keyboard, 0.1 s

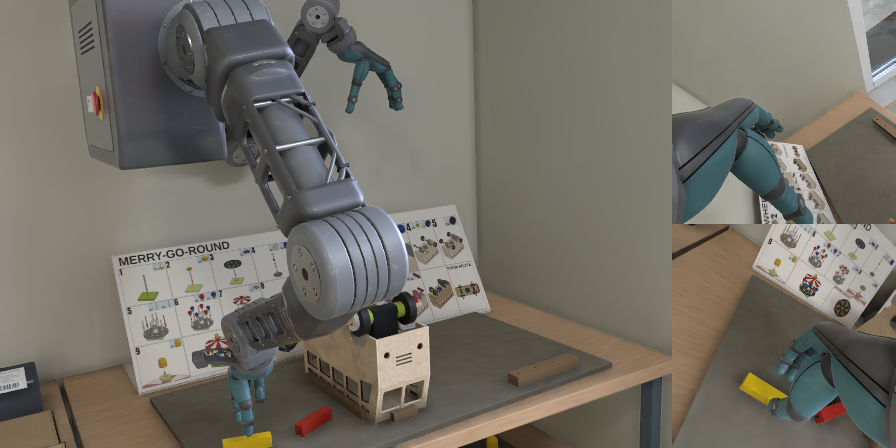R -181 529 1053, 0 100 0, -25 0 97, 31, tips 15 24 124, 24 70 125, 6 70 125, -10 41 66. L 79 37 1456, 0 100 0, -89 0 -45, 96, tips 15 12 123, 21 -106 124, 4 -106 125, -13 -107 122. Base. Camera 589, -1 19 98, 100 6 0

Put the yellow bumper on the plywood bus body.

R> f3
